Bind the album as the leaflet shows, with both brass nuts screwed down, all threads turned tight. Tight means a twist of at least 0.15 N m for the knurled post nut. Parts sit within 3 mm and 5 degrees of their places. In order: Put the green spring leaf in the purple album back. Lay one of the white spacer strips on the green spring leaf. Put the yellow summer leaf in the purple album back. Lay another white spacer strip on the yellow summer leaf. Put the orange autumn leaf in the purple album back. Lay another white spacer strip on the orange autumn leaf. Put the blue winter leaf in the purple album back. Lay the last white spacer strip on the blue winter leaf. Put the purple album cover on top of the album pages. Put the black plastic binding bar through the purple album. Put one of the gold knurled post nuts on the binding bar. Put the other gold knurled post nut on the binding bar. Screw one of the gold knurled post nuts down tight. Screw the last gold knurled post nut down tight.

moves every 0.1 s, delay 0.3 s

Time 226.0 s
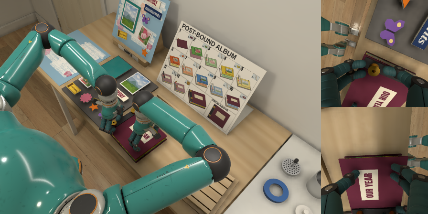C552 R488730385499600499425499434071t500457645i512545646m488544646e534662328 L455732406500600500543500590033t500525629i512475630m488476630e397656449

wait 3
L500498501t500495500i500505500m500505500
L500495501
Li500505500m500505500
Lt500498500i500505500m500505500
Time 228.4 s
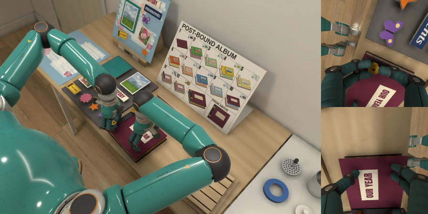C552 R488730385499600499425499434071t500457645i512545646m488544646e534662328 L455731406500600500543500590012t500516629i512486630m488488630e397656449

L501500500500558500500
L501500501500558500500
L501501501500558500500
L502501501500559499500e500501500
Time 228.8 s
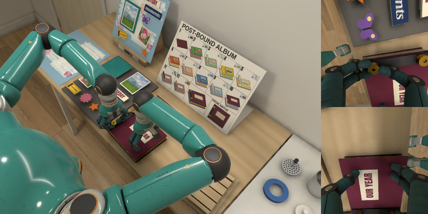C552 R488730385499600499425499434071t500457645i512545646m488544646e534662328 L455731405500600500596500529012t500516629i512486630m488488630e398657449

L502500500499559499500
L502500500499558500500
L502501501500558500500e500500500
L502501501500559499500
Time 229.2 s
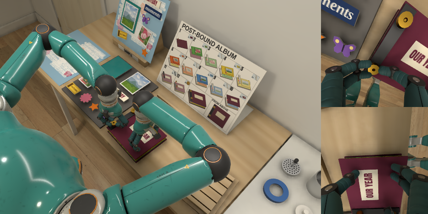C552 R488730385499600499425499434071t500457645i512545646m488544646e534662328 L455731405500600501583500444012t500516629i512486630m488488630e397658450

L502500500500559499500
L501500500500559500500
L501501500500559500500e500500500
L502501500499559500500
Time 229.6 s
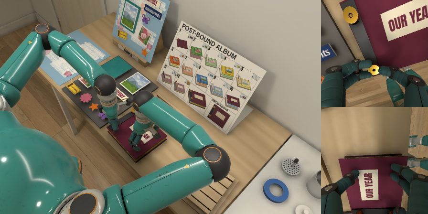C552 R488730385499600499425499434071t500456645i512545646m488544646e534662327 L455731405501600501509501400011t500516629i512487630m488488630e397659450

L502500500499559500500
L501500500500558500500e499500501
L501501500500558500500
L502501500500558500500t500492496i500507497m500506498
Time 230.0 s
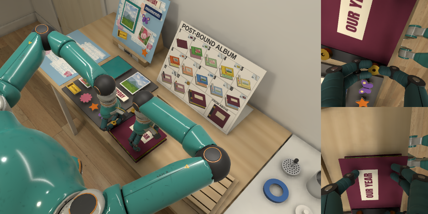C552 R488730385499600499425499434071t500456645i512545646m488544646e534662327 L455731406501600500428500430011t500516629i512488630m488488630e396659450

L502500500500554500500t500497499i500502499m500502499e499500501
L502500500499546500500t500501500i500499500m500499500
L501501500499527500500t500502500i500498500m500498500
L501501500500510500500t500503500i500497500m500497500
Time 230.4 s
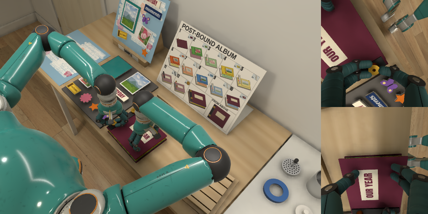C552 R488730385499600499425499434071t500456645i512545646m488544646e534662327 L455731406500600500401500510012t500517629i512488630m488488630e396660450

Lt500503500i500496500m500495500
L501500500500497501500t500507500i500491500m500489500
L500500500500480500500t500507500m500491500
L500500500500461500500t500503500m500494500e499496500
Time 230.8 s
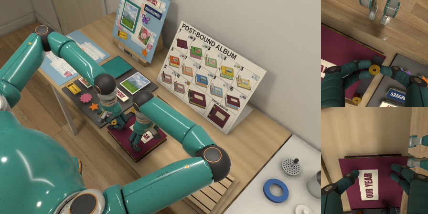C552 R488730385499600499425499434071t500456645i512545646m488544646e534662327 L455731406501600500410501543018t500520629i512485631m488485630e396660450

L500501500500449500500m500498500
L501500500500444501500
L501500500500442501500t500499500
L501500500500442500500e500497500
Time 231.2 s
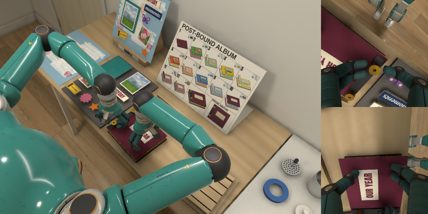C552 R488730385499600499425499434071t500456645i512545646m488544646e534662327 L455731406501600500400501504032t500526629i512477631m488476630e396659450

L501501500500441500500
L501501500500441500500
L501500500500442500500e500497500
L501500500500441500500
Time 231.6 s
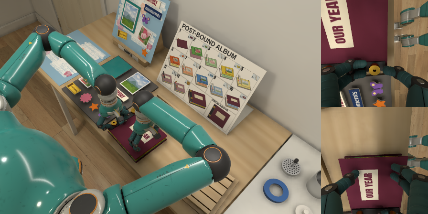C552 R488730385499600499425499434071t500456645i512545646m488544646e534662328 L455731405501600500433501426031t500525629i512477631m488476630e397659450

L501500501500441501500
L501501501500441501500e502498499
L501501500500442500500
L501500500500442500500
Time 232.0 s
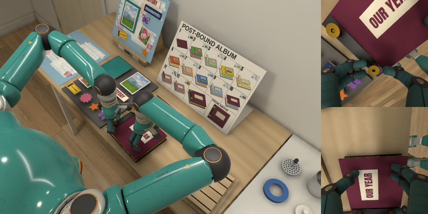C552 R488730385499600499425499434071t500456645i512545646m488544646e534662328 L455731405501600501516501401031t500525629i512476631m488476630e397658450

L501501501500442500500e500498500
L501500501500441500500
L501500501500441500500
L500500501500441501500e500498500
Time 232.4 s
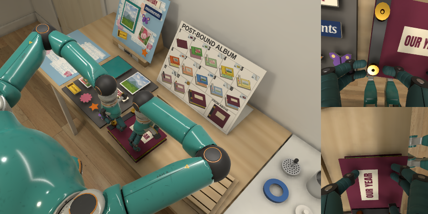C552 R488730385499600499425499434071t500456645i512545646m488544646e534662327 L455731405500600500587500450031t500525629i512476631m488476630e398657449

L500500501500441501500
L501500501500442500500e499496500
L500501501500441500500
L500501501500441501500t500496500i500504500m500504500
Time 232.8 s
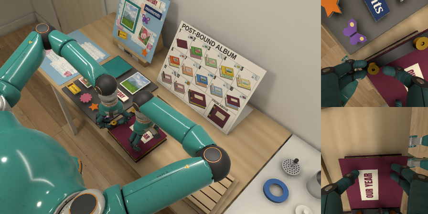C552 R488730385499600499425499434071t500456645i512545646m488544646e534662328 L455731406499600500593500536031t500525629i512476631m488476630e398657449

L500501501500441501500t500495500i500505500m500505500e501497499
L500501500500442500500i500505500
L500500500500447500500t500497500i500505500m500505500
L500500500500454500500i500505500m500505500
